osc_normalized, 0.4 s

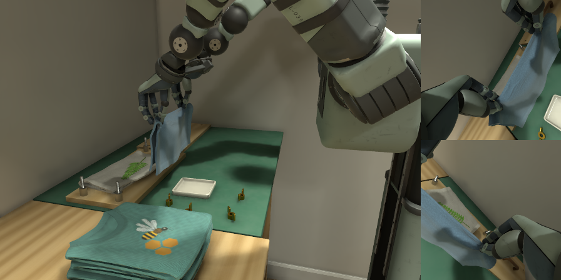R 504 -80 206, 4 -1 -100, 99 -10 4, 0, tips 11 30 105, 14 42 105, 2 42 106, -11 38 102. L 501 91 205, 3 0 -100, -96 29 -3, 1, tips 14 -31 106, 20 -44 106, 4 -45 106, -11 -38 102. Base. Camera 198 735 378, 25 -92 -31, -97 -26 -1

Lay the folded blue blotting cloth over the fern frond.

[0.023, -0.008, -0.066, 0.000, 0.000, 0.000, 1.00, 0.000, 0.000, 0.000, 0.000, 0.000, 0.000, 0.000, 0.000, 0.000, 0.000, 0.000, 0.000, 0.029, -0.013, -0.066, 0.000, 0.000, 0.000, 1.00, 0.000, 0.000, 0.000, 0.000, 0.000, 0.000, 0.000, 0.000, 0.000, 0.000, 0.000, 0.000, 0.002, 0.001, 0.001]
